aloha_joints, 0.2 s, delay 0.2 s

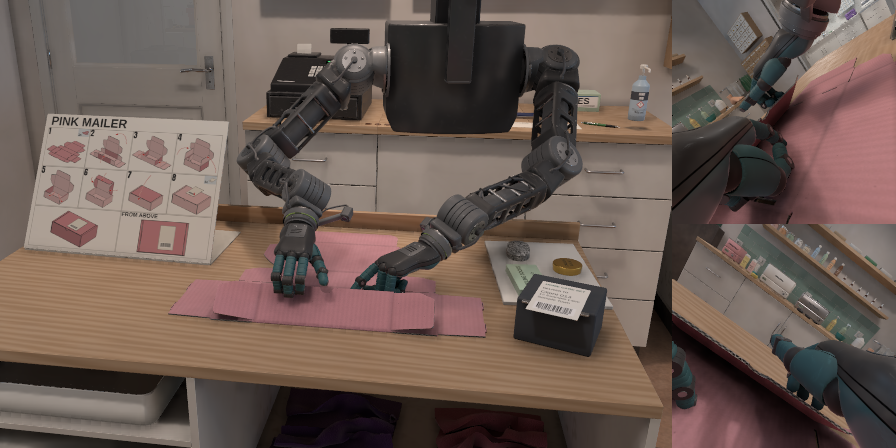R joints 30 44 -32 92 16 -49 43, 690 -353 20, 36 -5 -93, 92 -12 37, 0, tips 64 96 80, 23 69 98, 5 73 104, -12 69 99. L joints 55 -7 -60 47 64 -32 -24, 650 -207 -14, 18 -31 -93, -50 79 -36, 0, tips 33 -78 95, 30 -109 121, 5 -40 64, -10 -37 59. Torso joints 321. Base. Camera 1751 -280 547, -94 -1 -34, -1 100 0
[0.963, -0.123, -1.052, 0.823, 1.112, -0.562, -0.416, 0.00, 0.033, -0.078, 0.095, 0.030, -0.109, 0.121, 0.005, -0.040, 0.064, -0.010, -0.037, 0.059, 0.520, 0.770, -0.553, 1.600, 0.275, -0.854, 0.743, 0.00, 0.064, 0.096, 0.080, 0.023, 0.069, 0.098, 0.005, 0.073, 0.104, -0.012, 0.069, 0.099, 0.321, 0.000, 0.000, 0.000]

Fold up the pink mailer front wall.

[0.976, -0.150, -1.084, 0.765, 1.064, -0.605, -0.364, 0.00, 0.033, -0.077, 0.095, 0.024, -0.083, 0.127, 0.005, -0.040, 0.064, -0.010, -0.037, 0.060, 0.537, 0.755, -0.554, 1.575, 0.268, -0.848, 0.742, 0.00, 0.064, 0.095, 0.080, 0.022, 0.067, 0.098, 0.005, 0.068, 0.103, -0.012, 0.059, 0.095, 0.320, 0.000, 0.000, 0.000]
